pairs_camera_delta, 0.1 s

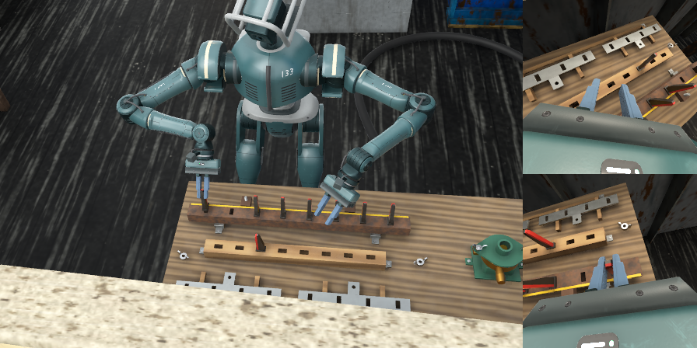R -198 70 1806, -4 99 12, -99 -5 14, 12. L 192 131 1648, -48 83 29, -66 -55 50, 36. Base. Camera 1589, -7 -62 -78

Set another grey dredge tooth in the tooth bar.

R: position x=+1 y=+10 z=+13 rotation rx=-0.1 ry=+0.0 rz=+0.0 grip=-12 | L: position x=+0 y=+0 z=+0 | base forward=+0 left=+0 turn_left=+0.0
